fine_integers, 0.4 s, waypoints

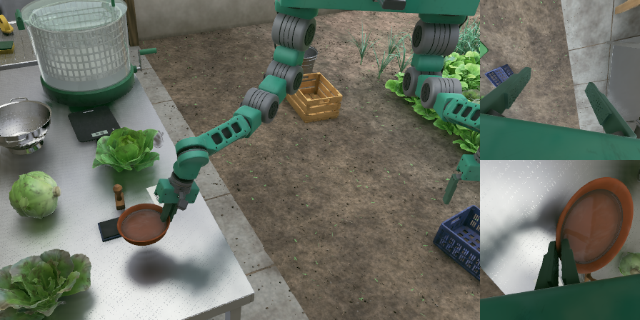R 545 -604 83, 19 -34 -92, 44 -81 39, 8. L 534 236 220, 0 0 -100, 0 -100 0, 104. Base. Camera 1423 -388 1040, -78 0 -63, -3 100 4
54454,-60443,8336,26658,6856,1458,764,53404,23607,22036,31415,5,-23,10400,0,0,0

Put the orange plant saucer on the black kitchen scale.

42620,-67544,14641,26982,4407,990,38,53454,23546,22094,31417,-1,2,10400,-1,13,1
